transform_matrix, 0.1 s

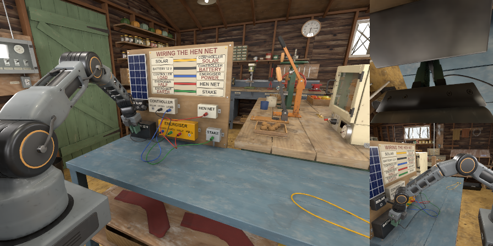R 653 205 61, 32 0 -95, -1 -100 0, 12. Base. Camera -89 -457 375, 87 41 -28, 43 -90 -1
matrix: 0.946 -0.009 0.325 0.653 -0.008 -1.000 -0.002 0.205 0.325 0.000 -0.946 0.061; gripper: 0.012
base: 0.000 0.000 0.000

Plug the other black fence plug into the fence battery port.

matrix: 0.943 -0.010 0.333 0.662 -0.010 -1.000 -0.001 0.205 0.333 -0.002 -0.943 0.061; gripper: 0.000
